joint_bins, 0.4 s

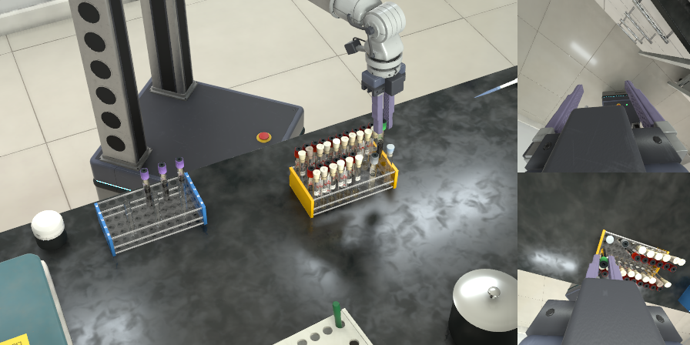R joints 27 147 147 0 -84 5, 691 -501 147, 9 -6 -99, -54 -84 0, 15. L joints 0 158 186 0 -90 0, 794 170 146, 0 0 -100, 0 -100 0, 80. Torso joints 695. Camera 930 -1725 1284, -27 64 -72, 93 36 -2

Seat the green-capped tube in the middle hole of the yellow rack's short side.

128 128 128 128 128 128 1 128 128 128 128 128 128 255 124
